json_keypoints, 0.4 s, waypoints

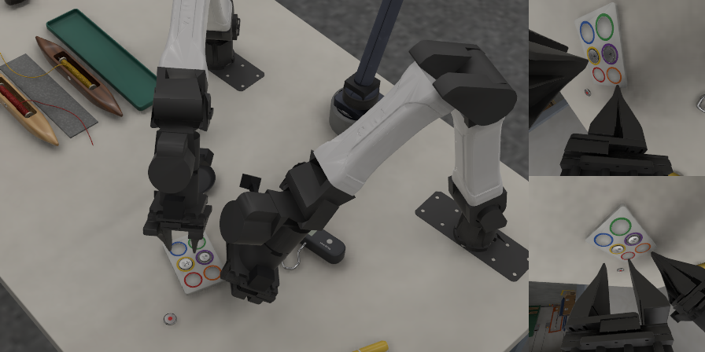R 427 4 46, 36 30 -88, -62 78 1, 35. L 407 75 24, 42 -29 -86, -60 63 -50, 0. Camera 931 627 1145, -48 -44 -76, -69 72 2
{"right": {"points": [383.9, -32.4, 152.0, 444.1, -18.0, 45.5, 409.9, 25.1, 46.3]}, "left": {"points": [356.4, 109.5, 127.2, 401.3, 81.3, 19.0, 413.2, 68.8, 29.1]}}

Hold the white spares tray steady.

{"right": {"points": [388.5, -22.7, 138.9, 449.0, -9.5, 32.5, 414.4, 33.3, 32.3]}, "left": {"points": [356.1, 110.4, 120.8, 400.8, 82.3, 12.6, 413.0, 69.5, 22.9]}}
